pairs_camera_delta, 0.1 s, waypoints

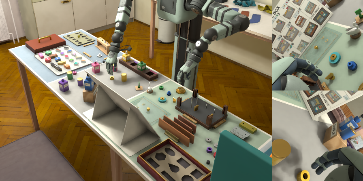R -141 -118 1782, 0 83 55, -42 50 -76, 36, tips 13 15 105, 20 64 106, 6 63 105, -8 34 55. L 260 -58 1586, 1 83 56, 78 -35 52, 51, tips 12 -8 104, 20 -70 105, 6 -71 106, -8 -34 56. Base. Camera 942, 0 -83 -56

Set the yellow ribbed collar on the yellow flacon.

R: position x=+0 y=+11 z=+1 rotation rx=-0.4 ry=-0.5 rz=+0.0 thumb thumb_x=+0 thumb_y=+0 thumb_z=+0 index index_x=+0 index_y=+0 index_z=+0 middle middle_x=+0 middle_y=+0 middle_z=+0 ring ring_x=+0 ring_y=+0 ring_z=+0 | L: position x=-1 y=+0 z=-1 rotation rx=-0.5 ry=-0.1 rz=+0.2 grip=-1 thumb thumb_x=+0 thumb_y=+0 thumb_z=+0 index index_x=+0 index_y=+1 index_z=+0 middle middle_x=+0 middle_y=+0 middle_z=+0 ring ring_x=+0 ring_y=+0 ring_z=+0 | base forward=+0 left=-1 turn_left=+0.0
